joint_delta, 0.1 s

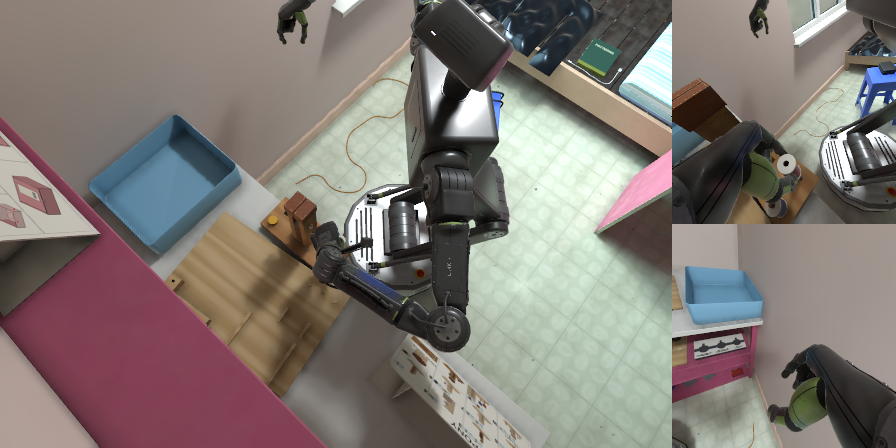R joints 27 93 -29 106 104 -48 15, 438 -399 206, -3 35 -94, 100 3 -2, 27, tips 15 18 125, 15 76 125, 6 44 74, -10 40 66, -21 39 60. L joints 13 86 -25 123 117 -61 -39, 286 262 131, -27 -11 -96, -38 93 1, 13, tips 15 -27 124, 15 -67 125, 6 -45 63, -10 -43 55, -22 -42 51. Torso joints 405. Base. Camera 304 646 1261, -1 -36 -93, -100 0 1

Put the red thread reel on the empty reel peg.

R500500500500500500500501t500499500i500500500m500500500r500500499l500500500 L504487498506482496514487t501487497i502513497m500500500r500500500l500500500 B500500500
